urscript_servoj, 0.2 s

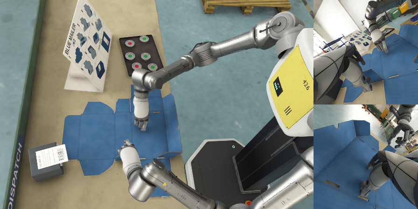R joints 31 26 -32 89 67 -75 -50, 604 -116 6, 1 2 -100, 7 100 2, 27, tips 15 21 121, 17 80 123, 7 47 80, -11 44 71. L joints 38 31 -35 84 87 -53 -48, 680 75 82, 11 -36 -93, -26 89 -37, 27, tips 15 -21 122, 17 -81 123, 7 -47 81, -11 -43 72. Torso joints 801. Base. Camera 725 492 1141, -15 -52 -84, -99 10 11
servoj([0.5348, 0.4524, -0.5576, 1.5503, 1.1649, -1.3026, -0.8721]) # right
rq_move(190) # right
set_thumb([0.015, 0.021, 0.121]) # right
set_index([0.017, 0.080, 0.123]) # right
set_middle([0.007, 0.047, 0.080]) # right
set_ring([-0.011, 0.044, 0.071]) # right
servoj([0.6598, 0.5461, -0.6099, 1.4672, 1.5163, -0.9199, -0.8459]) # left
rq_move(188) # left
set_thumb([0.015, -0.021, 0.122]) # left
set_index([0.017, -0.081, 0.123]) # left
set_middle([0.007, -0.047, 0.081]) # left
set_ring([-0.011, -0.043, 0.072]) # left
set_torso([0.801])
set_base([0.000, 0.000, 0.0000])

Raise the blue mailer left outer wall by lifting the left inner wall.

servoj([0.5311, 0.4393, -0.5726, 1.5118, 1.1467, -1.2839, -0.8849]) # right
rq_move(172) # right
set_thumb([0.015, 0.021, 0.124]) # right
set_index([0.013, 0.093, 0.127]) # right
set_middle([0.007, 0.047, 0.081]) # right
servoj([0.5884, 0.6415, -0.6065, 1.5819, 1.4501, -0.9135, -0.7430]) # left
set_middle([0.006, -0.047, 0.081]) # left
set_torso([0.800])
set_base([0.000, 0.000, -0.0005])
